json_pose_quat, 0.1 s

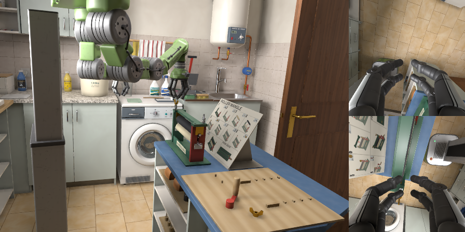R 525 151 290, 1 0 -100, -100 -10 -1, 16, tips 18 -16 146, 18 16 146, -18 16 146, -18 -16 146. L 326 598 234, 0 0 -100, 99 11 0, 16, tips 18 16 147, 18 -16 147, -18 -16 147, -18 16 147. Base. Camera -118 -1154 524, 42 88 -23, 91 -42 6
{"right": {"position": [0.525, 0.151, 0.290], "rotation": [0.005, -0.740, 0.672, -0.004], "gripper": 0.016, "thumb": [0.018, -0.016, 0.146], "index": [0.018, 0.016, 0.146], "middle": [-0.018, 0.016, 0.146], "ring": [-0.018, -0.016, 0.146]}, "left": {"position": [0.326, 0.598, 0.234], "rotation": [0.000, -0.666, -0.746, 0.000], "gripper": 0.016, "thumb": [0.018, 0.016, 0.147], "index": [0.018, -0.016, 0.147], "middle": [-0.018, -0.016, 0.147], "ring": [-0.018, 0.016, 0.147]}, "base": [0.000, 0.000, 0.000]}

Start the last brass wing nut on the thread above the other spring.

{"right": {"position": [0.507, 0.092, 0.285], "rotation": [-0.002, -0.758, 0.653, -0.002], "ring": [-0.018, -0.015, 0.146]}, "left": {"position": [0.326, 0.597, 0.235], "rotation": [0.001, -0.666, -0.746, -0.001], "index": [0.018, -0.015, 0.147]}}
